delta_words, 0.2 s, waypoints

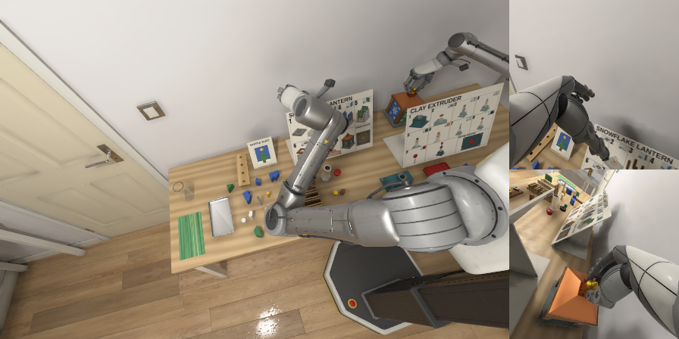R 649 876 893, 1 100 -1, -100 1 5, 17, tips 16 33 134, 26 66 135, 6 65 135, -11 44 63. L 79 595 633, 35 72 59, 79 11 -61, 104, tips 9 10 133, 25 -112 135, 6 -113 135, -11 -113 131. Base. Camera 1853, -13 86 50, 99 15 0

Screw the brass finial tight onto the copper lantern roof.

R near 2 cw 49 close 15t502521493i498491497m500489496r500502497 L right 2 tipaway 0 B500500500
